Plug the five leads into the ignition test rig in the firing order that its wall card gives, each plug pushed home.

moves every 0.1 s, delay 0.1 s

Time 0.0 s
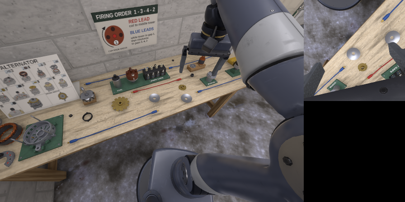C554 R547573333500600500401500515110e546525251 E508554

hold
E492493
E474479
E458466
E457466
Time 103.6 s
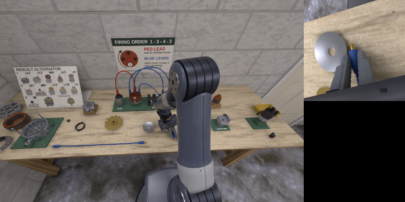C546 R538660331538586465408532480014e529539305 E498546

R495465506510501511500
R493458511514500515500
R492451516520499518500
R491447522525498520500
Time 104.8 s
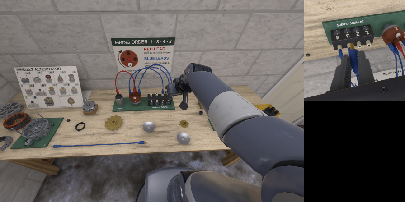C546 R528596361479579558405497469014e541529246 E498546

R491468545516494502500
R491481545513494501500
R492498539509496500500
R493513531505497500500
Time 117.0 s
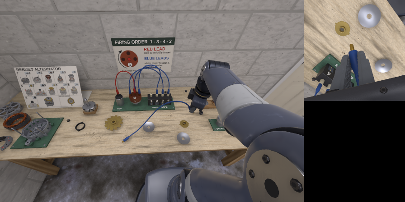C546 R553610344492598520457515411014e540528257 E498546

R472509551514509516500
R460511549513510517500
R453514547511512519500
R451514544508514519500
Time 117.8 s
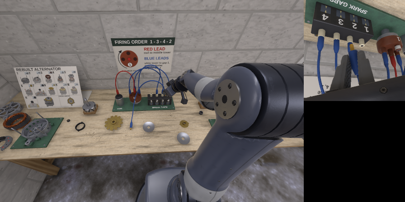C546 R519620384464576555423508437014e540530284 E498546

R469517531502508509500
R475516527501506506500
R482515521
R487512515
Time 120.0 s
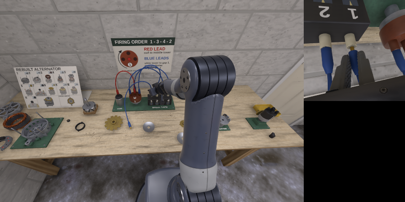C546 R503637403462569561416501447014e534540306 E498546

R501514499
R501512499
R500513499
hold
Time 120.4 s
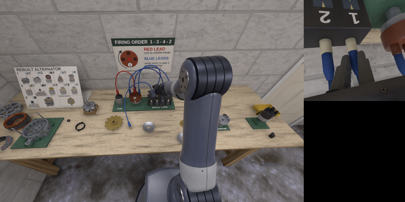C546 R503638403461568562416500446014e534540308 E498546

hold
R500508499
R501504499
R501501499
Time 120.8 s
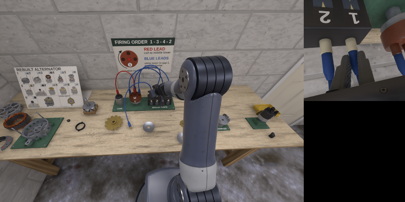C546 R503638403461569562416500447014e534540307 E498546

R500498499
hold
hold
R501498499500500500510
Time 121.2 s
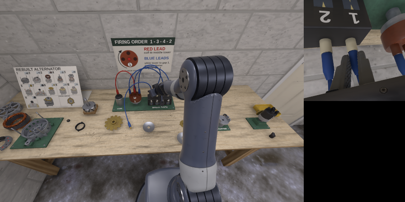C546 R503638403462570561415501447014e534540306 E498546

hold
hold
hold
hold
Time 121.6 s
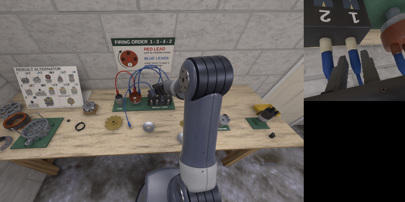C546 R503638403462570561415501447024e534540306 E498546

hold
R502496496
R504493493
R504489488499500501500
R503487483497499502508
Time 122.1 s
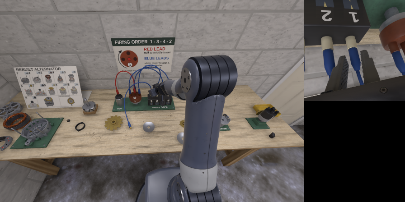C546 R504635400462570560415500447024e535538303 E498546

R497488477493498504500
R490492471488496505514
R480499465481495505500
R471505461475494504518
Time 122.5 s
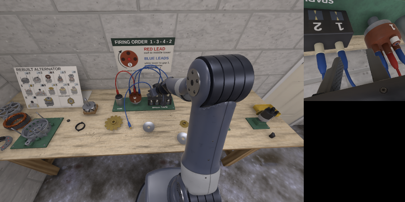C546 R499632388454577545419484444044e536535297 E498546

R464512459470494501500
R461516458467494496521
R460518457467495488500
R462517457469496482520
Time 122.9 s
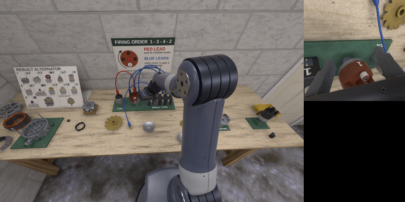C546 R483638370459591502421465450074e528538302 E498546

R465516458474497476500
R469514462479498472514
R474512468486499472500
R481509475492500476504
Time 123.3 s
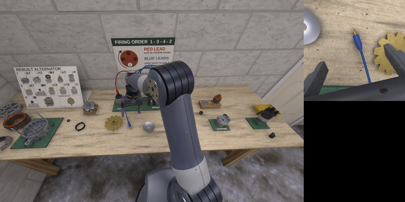C546 R470645354497596471411484457097e511547309 E498546

R487505483496500483500
R492503489498500489500
R497501494499500494500
hold
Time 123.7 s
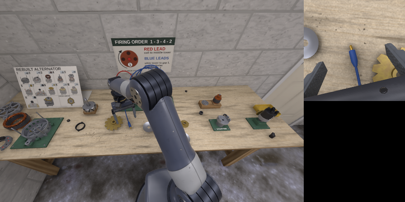C546 R466646349516593467410501457100e502552310 E498546

hold
hold
hold
R501501500500500500496
R502503500499500500484
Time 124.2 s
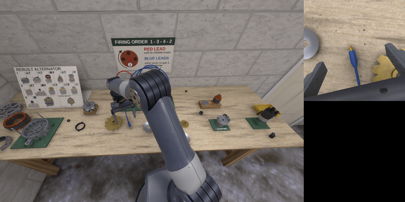C546 R466646349516593467410501457100e502552310 E498546

R503506500
R503508500498500500479
R504510500498500499500
R504511500498500499481
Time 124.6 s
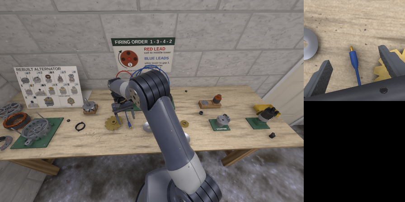C546 R467649349516592465410500457071e501554312 E498546

R504510500498500499500
R504510500498500500482
R504511500498500500500
R503511501498500499486
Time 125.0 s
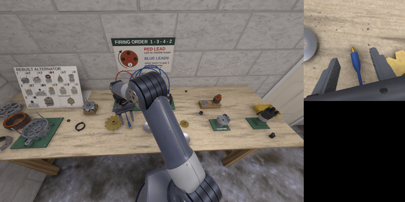C546 R468654349518591462410500457043e500557315 E498546

R503511501
R502512501499500500500
R501512501499500500500
R500512502
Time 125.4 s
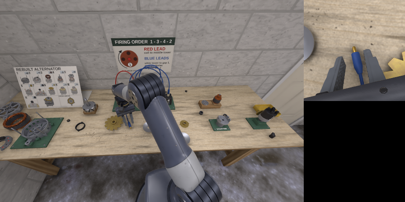C546 R469660350518590460410499457033e499561318 E498546

R500509501
R501506500
R501502500
hold
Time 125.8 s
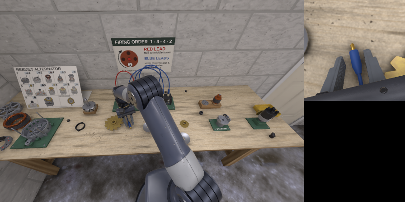C546 R469664351519590459410500457033e498563319 E498546

hold
R501500499500500500467
hold
hold
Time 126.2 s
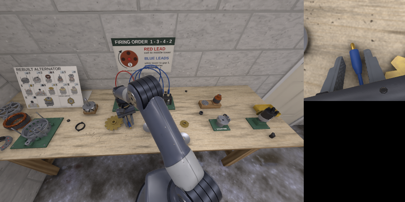C546 R469664351519589459410500457026e498563319 E498546

hold
hold
hold
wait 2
R501494498
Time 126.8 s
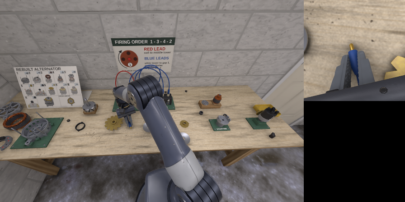C546 R469664351519589459410500457014e498563319 E498546

R501488497
R502480497503500499500
R503471497507501498500
R503460497512503497500
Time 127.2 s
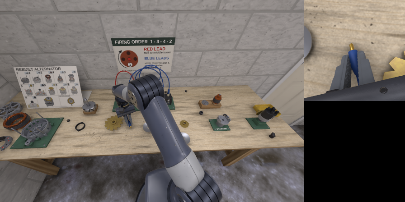C546 R469658350520591462409502458014e500557315 E498546

R503450498517504497500
R502443499523505498500
R501440500527507500500
R500437500529508502500
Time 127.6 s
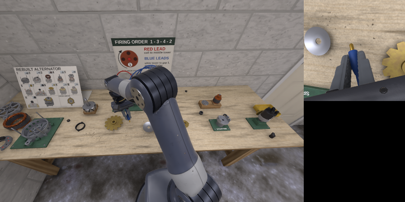C546 R470635350521597489407516467014e509541296 E498546

R500436501530508505500
R499435503530509509500
R499437506529509511500
R499440513526510512500
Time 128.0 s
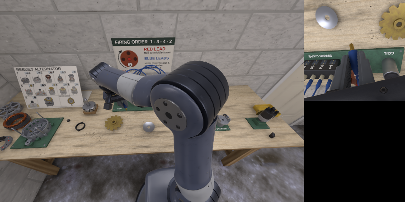C546 R469608351512594531402517488014e524530277 E498546

R499444521524511513500
R499453529522512513500
R500463534519512512500
R501482535515511508500
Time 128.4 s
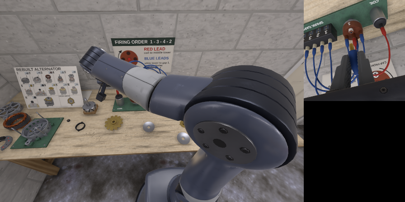C546 R468585361504579561400499508014e529529272 E498546

R502501534511510504500
R503522526507508501500
R504538520505507498500
R505551514502505496500
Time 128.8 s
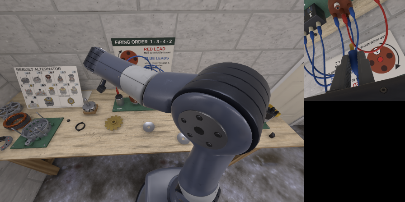C546 R469589374509570571403491521014e523531278 E498546

R505556510500503495500
R506552511499502495500
R506548513499502496500
R507539516
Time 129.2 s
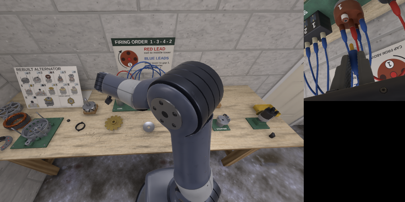C546 R471612380518568571403499526014e514536288 E498546

R507529517500500499500
R507520517500500499500
R505512515
R504507510
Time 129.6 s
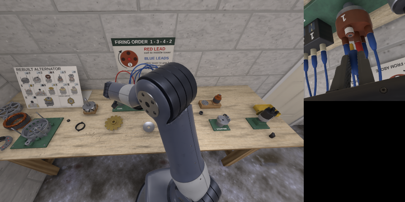C546 R473624387520568570404501527014e510540295 E498546

R503503506
R503501503
hold
R501499499
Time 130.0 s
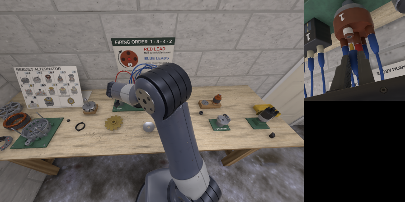C546 R474626390520568570404500527014e510541296 E498546

hold
hold
R502501501
R503504503
R504507505
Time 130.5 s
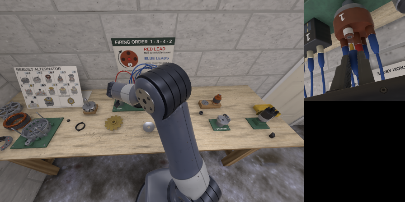C546 R474627391520568570404501527014e509541297 E498546

R503510505
R502511503
R502511500
R502510499
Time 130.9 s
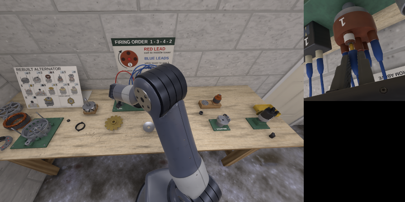C546 R475631393520568571404501527014e508543299 E498546

R501512499
R501513499
R501513499
R501515499
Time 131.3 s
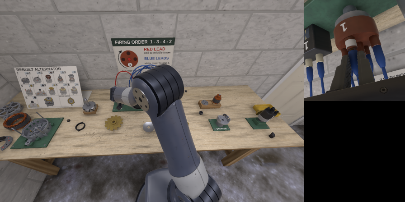C546 R475634393520567572404500527014e507544301 E498546

R501512499
R501513499
R501512499
R501508499
R501503499
R501500499
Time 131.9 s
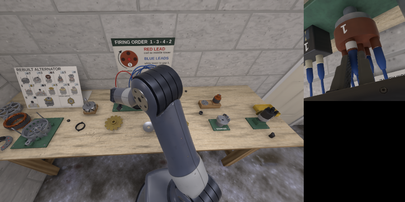C546 R475634393520567572404500527014e507544301 E498546

R501498499
R501497499
hold
hold
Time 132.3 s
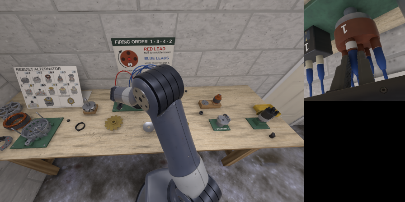C546 R475634392520568570404501527014e507543300 E498546

R501499499
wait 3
R501499499500500500510
hold
hold
